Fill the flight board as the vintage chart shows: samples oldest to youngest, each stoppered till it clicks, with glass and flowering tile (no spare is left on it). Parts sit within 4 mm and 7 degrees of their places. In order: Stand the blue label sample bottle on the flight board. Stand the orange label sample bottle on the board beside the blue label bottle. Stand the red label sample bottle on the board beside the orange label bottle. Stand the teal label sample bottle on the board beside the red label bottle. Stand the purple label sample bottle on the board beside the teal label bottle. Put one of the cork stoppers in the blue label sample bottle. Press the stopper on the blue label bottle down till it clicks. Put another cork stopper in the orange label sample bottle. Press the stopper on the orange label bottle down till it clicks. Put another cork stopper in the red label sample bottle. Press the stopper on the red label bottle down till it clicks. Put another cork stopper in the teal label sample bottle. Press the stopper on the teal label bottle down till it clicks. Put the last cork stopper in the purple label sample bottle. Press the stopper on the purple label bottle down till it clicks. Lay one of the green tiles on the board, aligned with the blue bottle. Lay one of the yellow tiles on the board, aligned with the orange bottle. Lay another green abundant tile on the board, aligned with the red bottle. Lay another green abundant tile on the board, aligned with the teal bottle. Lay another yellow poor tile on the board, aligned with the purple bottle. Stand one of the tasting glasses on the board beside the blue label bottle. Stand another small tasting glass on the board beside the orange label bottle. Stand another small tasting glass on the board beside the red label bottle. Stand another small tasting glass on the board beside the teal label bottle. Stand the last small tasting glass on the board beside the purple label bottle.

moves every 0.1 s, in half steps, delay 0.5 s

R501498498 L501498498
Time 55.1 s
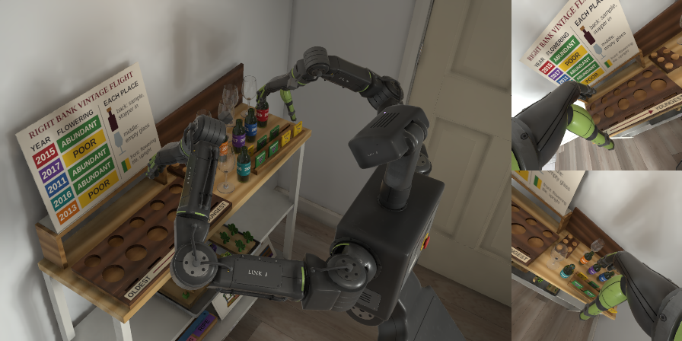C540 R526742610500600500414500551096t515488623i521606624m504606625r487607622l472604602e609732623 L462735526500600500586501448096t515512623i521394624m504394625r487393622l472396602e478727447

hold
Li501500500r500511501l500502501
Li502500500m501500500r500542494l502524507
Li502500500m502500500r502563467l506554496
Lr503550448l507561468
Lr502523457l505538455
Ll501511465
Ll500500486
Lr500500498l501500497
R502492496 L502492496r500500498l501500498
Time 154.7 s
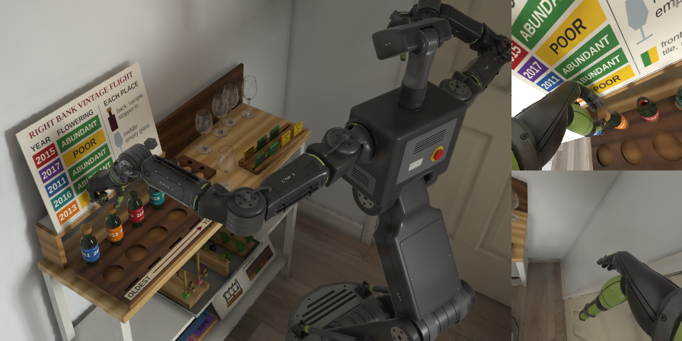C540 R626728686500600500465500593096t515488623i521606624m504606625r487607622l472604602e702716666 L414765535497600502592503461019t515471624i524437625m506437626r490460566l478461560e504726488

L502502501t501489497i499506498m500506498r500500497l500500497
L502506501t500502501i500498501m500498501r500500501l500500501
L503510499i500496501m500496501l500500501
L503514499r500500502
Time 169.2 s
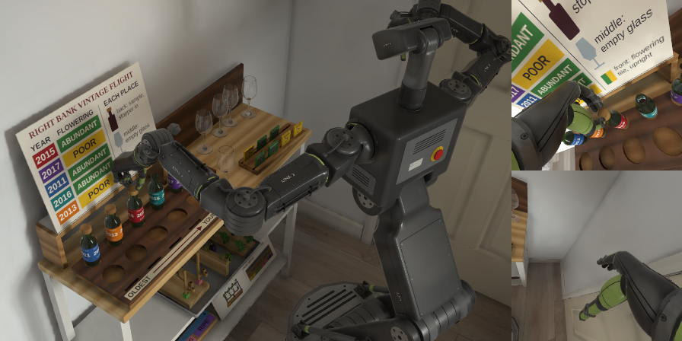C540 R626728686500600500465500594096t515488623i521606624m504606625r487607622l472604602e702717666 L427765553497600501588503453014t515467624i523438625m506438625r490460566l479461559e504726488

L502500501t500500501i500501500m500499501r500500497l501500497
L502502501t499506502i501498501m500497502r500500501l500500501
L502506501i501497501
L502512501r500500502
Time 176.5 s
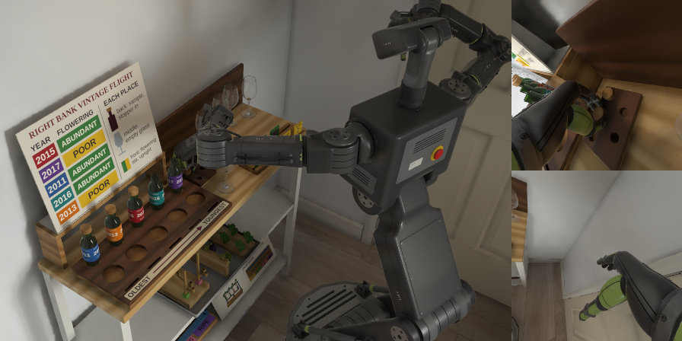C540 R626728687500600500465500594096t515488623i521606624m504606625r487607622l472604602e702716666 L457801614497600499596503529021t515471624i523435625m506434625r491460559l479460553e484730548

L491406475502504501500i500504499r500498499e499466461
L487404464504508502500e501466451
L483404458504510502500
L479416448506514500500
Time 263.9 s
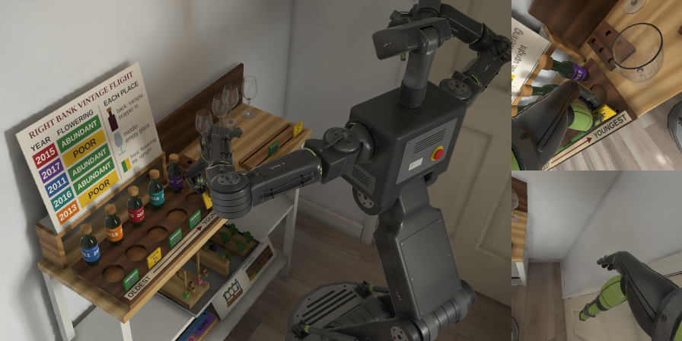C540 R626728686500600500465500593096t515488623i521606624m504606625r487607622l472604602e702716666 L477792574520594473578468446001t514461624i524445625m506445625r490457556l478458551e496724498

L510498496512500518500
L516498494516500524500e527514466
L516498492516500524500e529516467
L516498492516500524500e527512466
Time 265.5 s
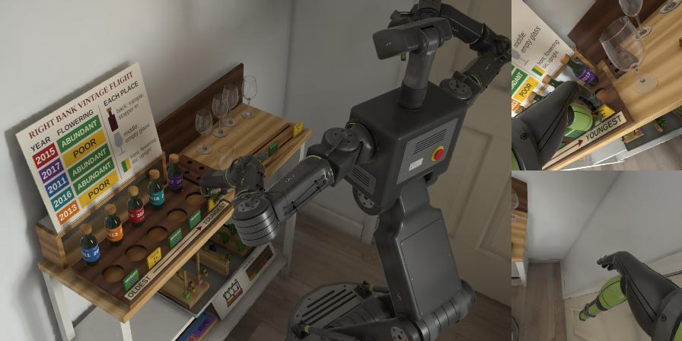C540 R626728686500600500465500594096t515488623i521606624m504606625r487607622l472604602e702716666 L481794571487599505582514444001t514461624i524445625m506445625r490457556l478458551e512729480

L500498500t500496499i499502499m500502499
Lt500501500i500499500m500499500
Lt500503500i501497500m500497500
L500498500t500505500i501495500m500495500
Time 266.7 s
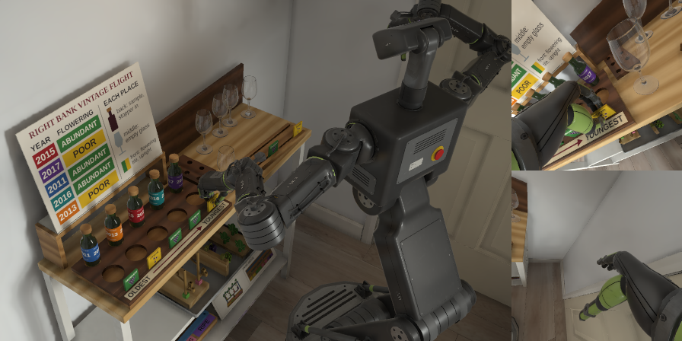C540 R626728686500600500465500594096t515488623i521606624m504606625r487607622l472604602e702716666 L481792571489599508582513445016t515469624i524438625m506438625r490459560l478459553e514728478

L515420558495532496500r500500502
L517438557494536493500r500500502l500500502
L517458557494536493500
L518478560496532494500r500501501
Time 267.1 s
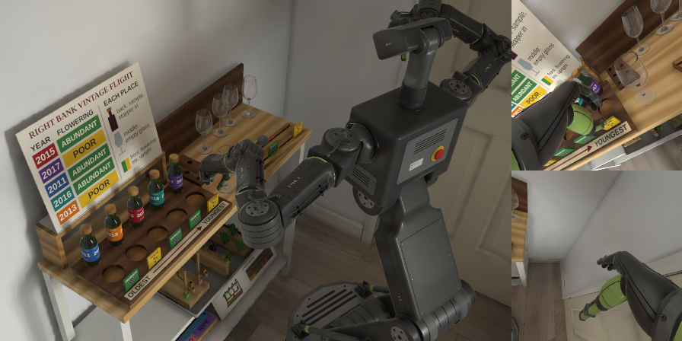C540 R627728686500600500465500594096t515488623i521606624m504606625r487607622l472604602e702716666 L483776576491599507578512438038t515479625i524426625m506426625r490459563l479461557e510728482

L516496559497528497500l501500500
L513512542497518497500
L508522523499508497500
L505516509
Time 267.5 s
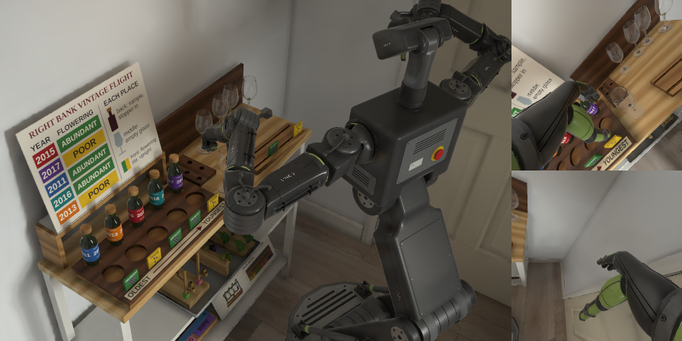C540 R626728686500600500465500594096t515488623i521606624m504606625r487607622l472604602e702716666 L486761589496600504560506421068t515495624i524412625m506412625r490459565l478461559e500724492

L502506501
hold
L501498498
L500500500
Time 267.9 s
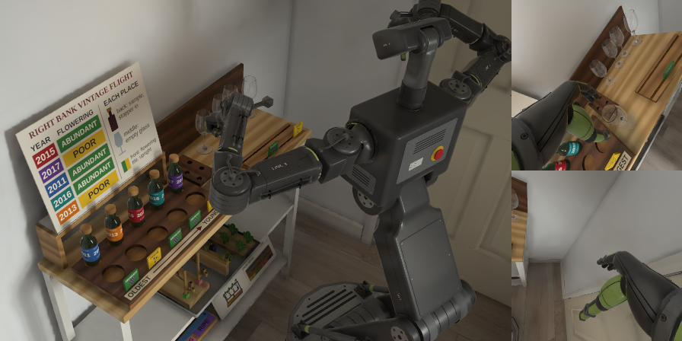C540 R626728687500600500465500594096t515488623i521606624m504606625r487607622l472604602e702716666 L489761600499600501546502411068t515495624i524412625m506412625r490460566l479461559e494722501

L502508501
L501518503
L501530503
L500538500t500495500i500506500m500505500
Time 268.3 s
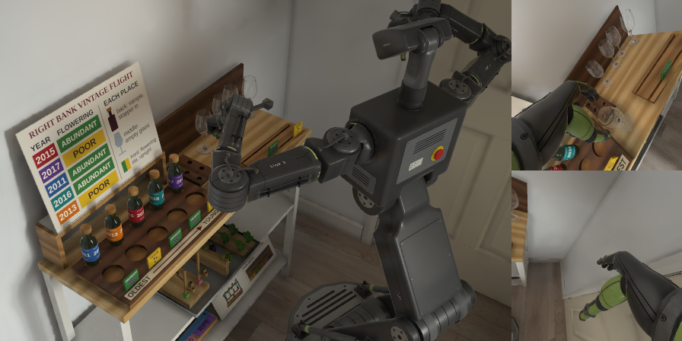C540 R626728686500600500465500593096t515488623i521606624m504606625r487607622l472604602e702716666 L490763600499600502545502411068t515495624i524412625m506412625r490460566l479461559e494722501

L501538498
L501532498t500495500i500506500m500505500
L501522498t500496500i500505500m500505500
L501510498t500496500i500505500m500505500
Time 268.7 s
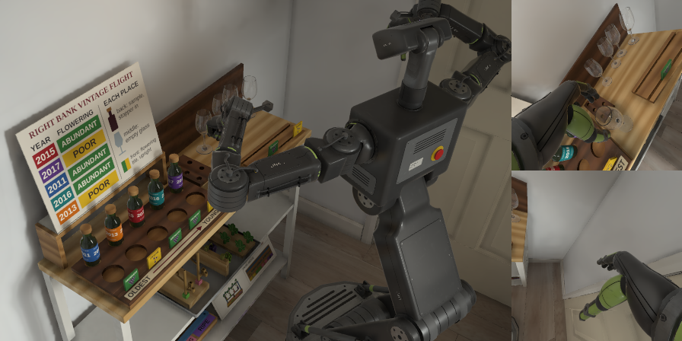C540 R626728687500600500465500594096t515488623i521606624m504606625r487607622l472604602e702716666 L490767601500600502545502411068t515495624i524412625m506412625r490460566l479461559e493722502

L501502498t500496500i500505500m500505500
Lt500496500i500505500m500505500
Lt500496500i500505500m500505500
Lt500498500i499500500m500501500
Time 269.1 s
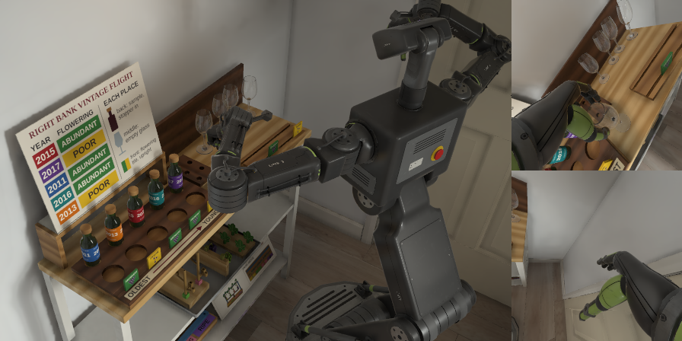C540 R626728687500600500465500594096t515488623i521606624m504606625r487607622l472604602e702716666 L490774601500600502545502411056t515489624i524419625m506418625r490460566l479461559e493723502

Lt500493500i499501500m500501500r500500499l500500499
Lt501488499i499503500m500503499r500500497l500500497
Li500505499m500505498
Lt501488498i500508499m500507498r500500497l501500497
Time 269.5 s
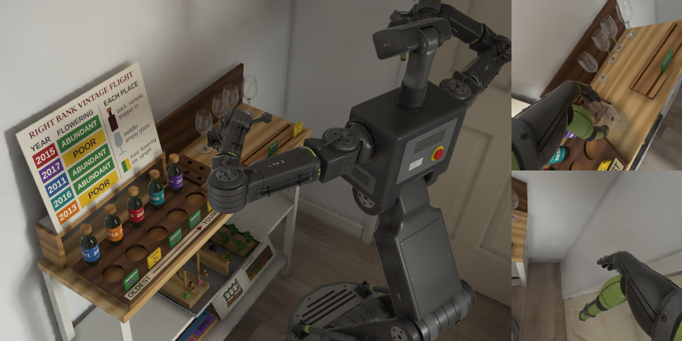C540 R626728687500600500465500594096t515488623i521606624m504606625r487607622l472604602e702716666 L490775601499600502545502411048t515487625i524424625m506423625r490460566l479461559e493723502

Lr500500497l501499498
Ll501499498
L501496498r500500497l500500498
L500482496
L495466491m500506499r500499497l500500498
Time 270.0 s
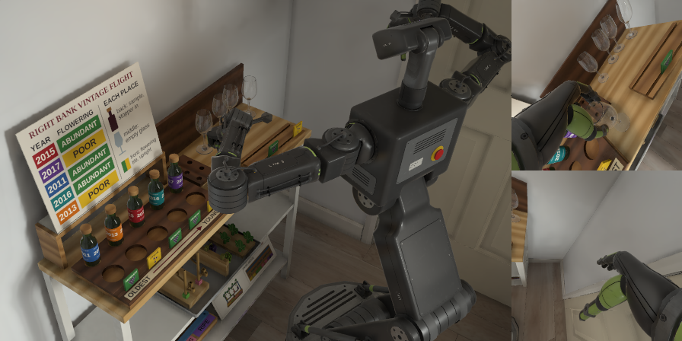C540 R626728686500600500465500594096t515488623i521606624m504606625r487607622l472604602e702716666 L490775601500600502545502411047t515485625i524423625m506423625r490460563l479461556e494723501

L485450479499498502500
L477438467499494502500
L469428454502492501500r500499499l500499499
L462424445502490501500
L457434436499486502500
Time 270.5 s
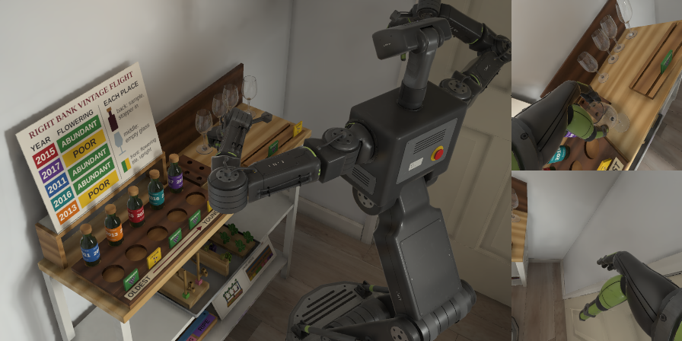C540 R626728687500600500465500594096t515488623i521606624m504606625r487607622l472604602e702716666 L489773600500600502546502411047t515485624i524424625m506423625r490460559l479460554e494723500

L452450430498482504500r499499499l500499499e530520465
L445472420500478504500e538528457
L439492413500474504500e541530459
L440502412500472504500
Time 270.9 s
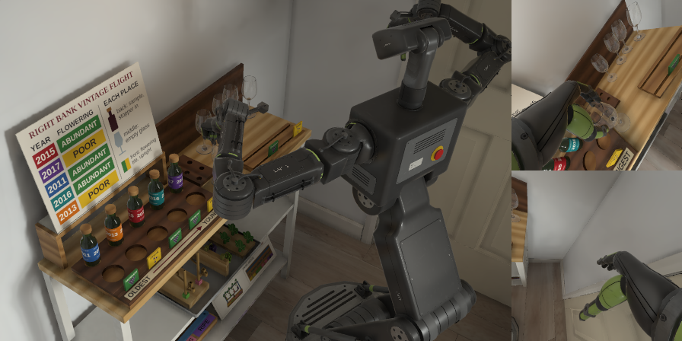C540 R626728687500600500465500593096t515488623i521606624m504606625r487607622l472604602e702716666 L484759592498600502550503413047t515485624i524424625m506424625r490459557l479459552e499724493

L440506412500470504500
L438508411500468504500
L437508413500466506500e538516472
L439506413500466506500e533518477
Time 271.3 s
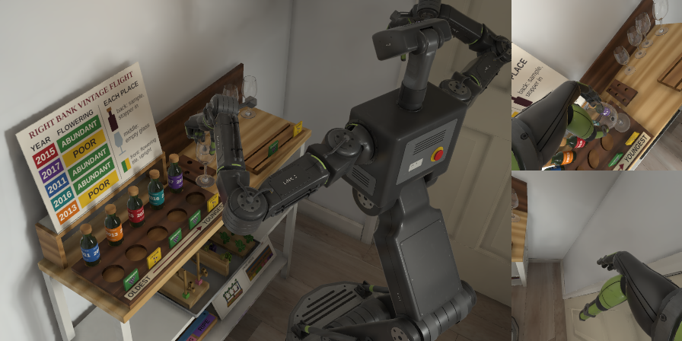C540 R626728686500600500465500594096t515488623i521606624m504606625r487607622l472604602e702717666 L472751576495600502562505422047t515485624i524424625m506424625r490458556l478458551e507729484

L439508413500468506500e526512485
L439510413500468506500
L439506413501468507500
L440506412500470504500
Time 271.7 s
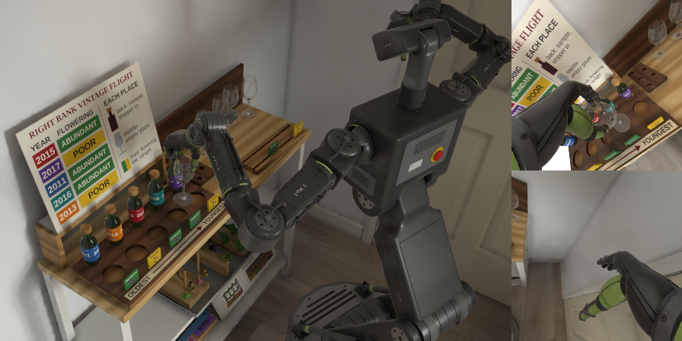C540 R626728686500600500465500593096t515488623i521606624m504606625r487607622l472604602e702717666 L458752557492600502578507438047t515485624i524424625m506424625r490458556l478458551e516732477

L440508412500474504500e505506498
L440508416500476506500e505508498
L443510419500478504500e500500500
L449514426498484504500e497498501
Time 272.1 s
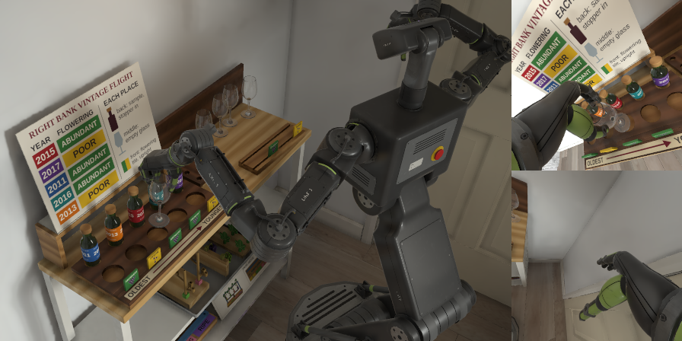C540 R626728686500600500465500593096t515488623i521606624m504606625r487607622l472604602e702716666 L444755537488599500591511459047t515485624i524424625m506424625r490458556l478458551e521734474

L458520441498488504500e497504503
L471526460
L484528480
L496528494500498500500
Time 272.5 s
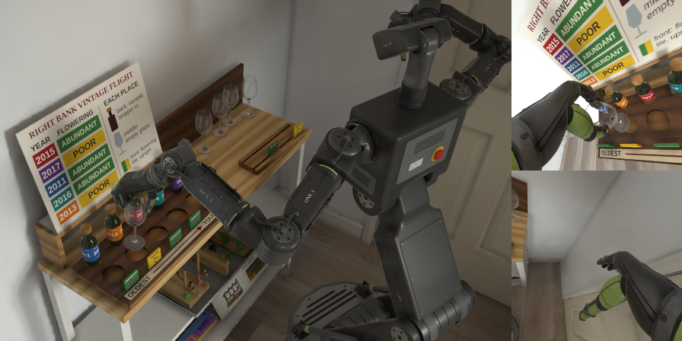C540 R626728686500600500465500594096t515488623i521606624m504606625r487607622l472604602e702716666 L430757518485599498596514478047t515485624i524424625m506424625r490458556l478458551e522735474

L501520498
L504510502499500502500
hold
hold
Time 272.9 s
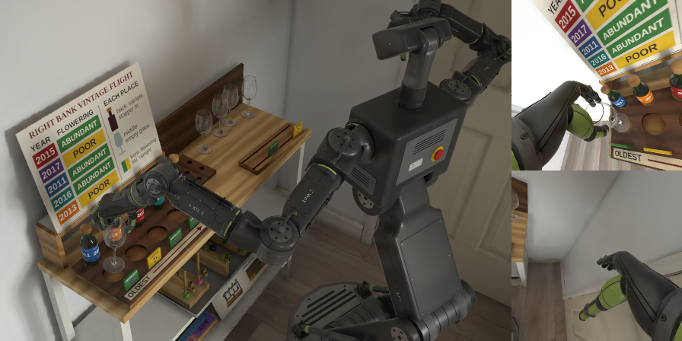C540 R626728686500600500465500593096t515488623i521606624m504606625r487607622l472604602e702716666 L422762507484599497598515485047t515485624i524424625m506424625r490458556l478458551e521735474

hold
hold
L501496503
L500496504
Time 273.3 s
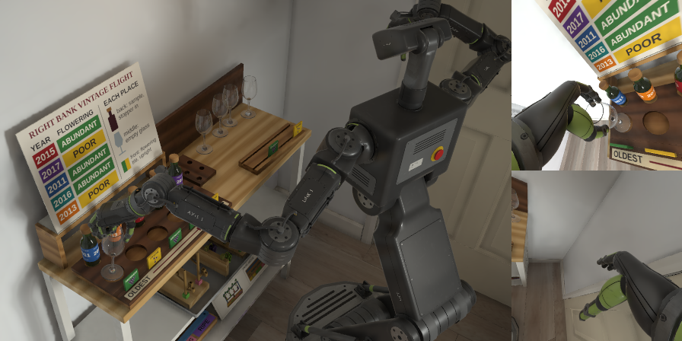C540 R626728686500600500465500593096t515488623i521606624m504606625r487607622l472604602e702716666 L422766506484599497598516485047t515485624i524424625m506424625r490458556l478458551e522735474

hold
hold
hold
hold
L500498500
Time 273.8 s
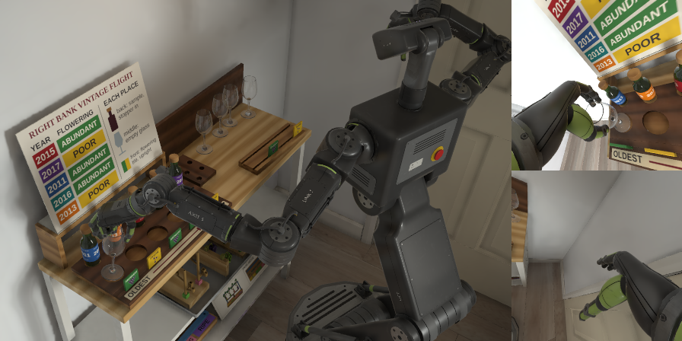C540 R626728686500600500465500594096t515488623i521606624m504606625r487607622l472604602e702716666 L422766506484599497598516485047t515485624i524424625m506424625r490458556l478458551e522735474

L498498499502500501500
L497500501
L499500502
L501502503
L506504502
